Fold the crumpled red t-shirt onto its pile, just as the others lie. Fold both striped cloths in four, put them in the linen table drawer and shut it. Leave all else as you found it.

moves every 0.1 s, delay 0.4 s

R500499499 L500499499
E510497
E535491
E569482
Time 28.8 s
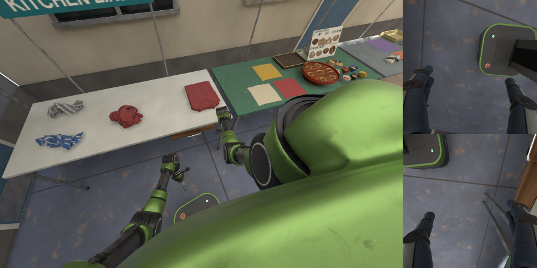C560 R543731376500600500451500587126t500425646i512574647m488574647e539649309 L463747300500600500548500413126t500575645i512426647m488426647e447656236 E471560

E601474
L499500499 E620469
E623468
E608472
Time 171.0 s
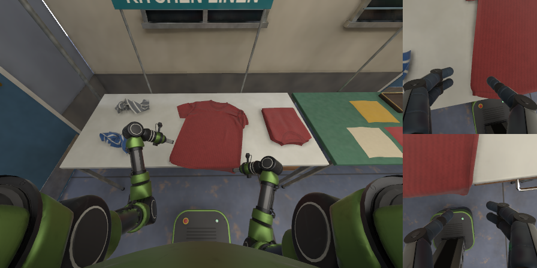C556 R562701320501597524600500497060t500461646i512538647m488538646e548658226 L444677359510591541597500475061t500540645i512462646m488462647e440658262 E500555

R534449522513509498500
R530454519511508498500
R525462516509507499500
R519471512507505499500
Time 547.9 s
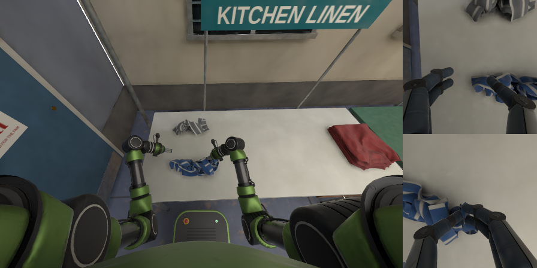C556 R520697345489593535590494544000t500482642i512496643m488496643e554659249 L441688348508591541599498484059t500539646i512462646m488462646e442659248 E500555

R505442522518498502500 L515491492512511495500
R505440523517498501500 L516494492511511494500
R505439523517498500500 L516495493511511494500
R505439523517497500500 L516496493510511494500
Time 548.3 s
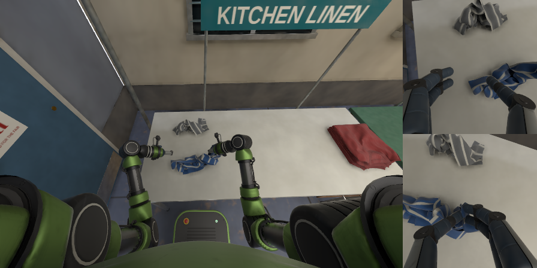C556 R521680352484583554589489543000t500482642i512496643m488496643e554660247 L445682346518582554595499470059t500539646i512462646m488462646e444660242 E500555

R505439523518497500500 L516496493510511494500
R505439524518497500500 L516496493510510494500
R505439523517497500500 L516496493510510494500
R505439524517497500500 L516497493510510494500
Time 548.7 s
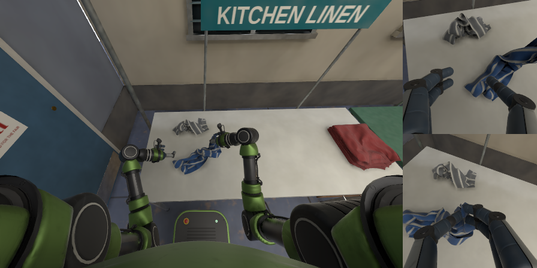C556 R523661359482571568589482543000t500482642i512496643m488496643e554659252 L451680344530574561591498458059t500539646i512462646m488462646e446659238 E500555

R505439524517498500500 L516497493510511494500
R505439524517498500500 L517496493510511494500
R504440523517498500500 L516496493510511494500
R504444521516497500500 L515496494509510494500
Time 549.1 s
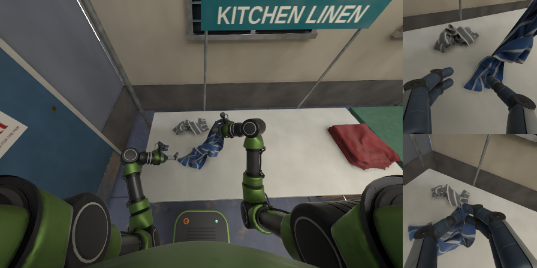C556 R524642367480557579587474542000t500482642i512496643m488496643e554658260 L456679342541565564585497448059t500539646i512462646m488462646e447659236 E500555

R504450519514497501500 L513497494508508495500
R503461514511498501500 L510497496507506496500
R502472510508499500500 L508498496505505497500
R501483505
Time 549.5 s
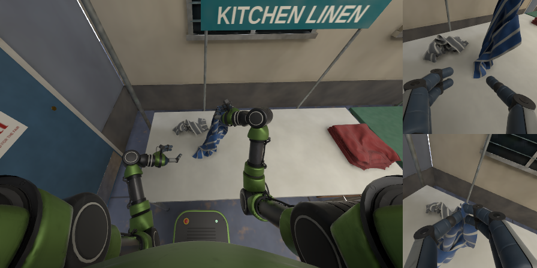C556 R526623375478542588586466538000t500482642i512496643m488496643e554655271 L461677340553555565579498438059t500539646i512462646m488462646e447659234 E500555

R501491502503500500500
R500496500
hold
hold
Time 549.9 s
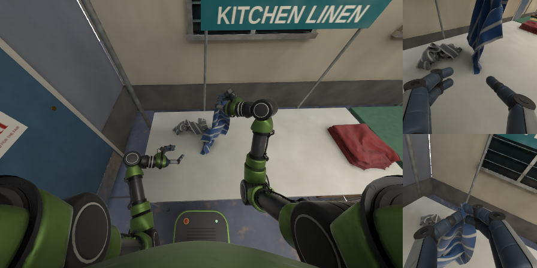C556 R526611380475532592585462536000t500482642i512496643m488496643e555652279 L465677339559547565574500433059t500539646i512462646m488462646e447659233 E500555

hold
hold
hold
hold
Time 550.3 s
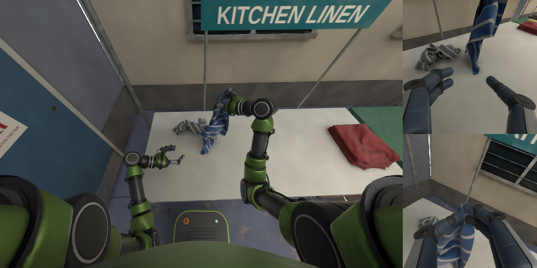C556 R527609381475530592585462535000t500482642i512496643m488496643e555652280 L465677339560547565573500432059t500539646i512462646m488462646e448659233 E500555

hold
hold
hold
hold
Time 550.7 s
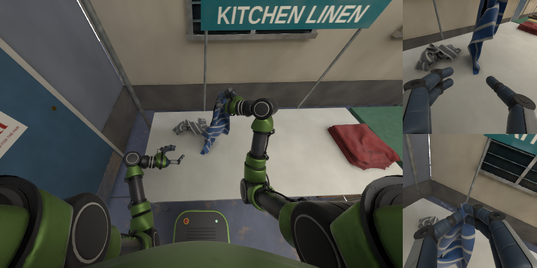C556 R527609381475530592585462535000t500482642i512496643m488496643e555652280 L465677339560547565573500432059t500539646i512462646m488462646e447659233 E500555

hold
hold
hold
hold
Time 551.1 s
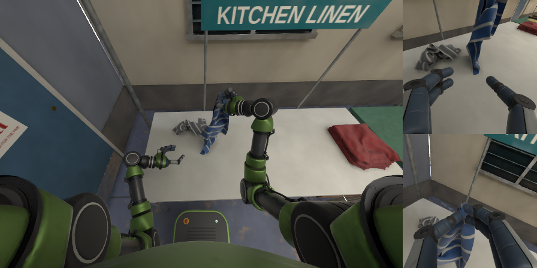C556 R527609381475530592585462535000t500482642i512496643m488496643e555652280 L465677339560547565573500432059t500539646i512462646m488462646e447659233 E500555

hold
hold
hold
hold
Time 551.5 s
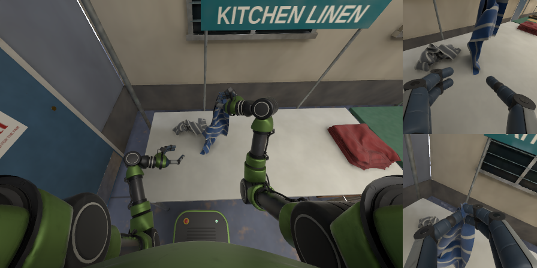C556 R527609381475530592585462535000t500482642i512496643m488496643e555652280 L465677339560547565573500432059t500539646i512462646m488462646e447659233 E500555

hold
hold
hold
hold
